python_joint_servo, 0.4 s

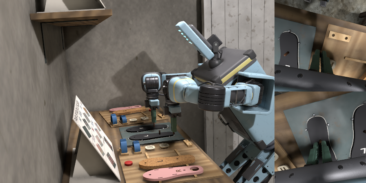R joints 120 29 -81 110 89 -98 80, 467 -94 58, 0 0 -100, 0 100 0, 10. L joints 133 41 -93 123 98 -89 82, 420 150 76, 0 0 -100, 0 100 0, 6. Torso joints 305. Base. Camera 793 1574 559, -14 -97 -19, -99 16 -6
right.servo_j([2.099, 0.511, -1.421, 1.915, 1.560, -1.704, 1.396])
right.gripper.move(0.010)
left.servo_j([2.328, 0.723, -1.617, 2.152, 1.718, -1.556, 1.425])
left.gripper.move(0.006)
torso.move(0.305)
base.move(0.000, 0.000, 0.000)

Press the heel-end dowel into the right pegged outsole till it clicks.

right.servo_j([2.096, 0.512, -1.423, 1.916, 1.557, -1.701, 1.395])
right.gripper.move(0.000)
left.servo_j([2.336, 0.642, -1.636, 2.027, 1.715, -1.544, 1.378])
left.gripper.move(0.000)
